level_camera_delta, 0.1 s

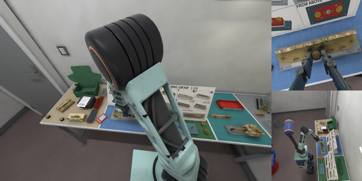R -56 650 372, 4 95 30, 100 -1 -10, 27. Base. Head 6 46. Camera 747, 0 72 70, 100 0 0

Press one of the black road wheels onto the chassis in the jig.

R500510500500500500473 B500500500
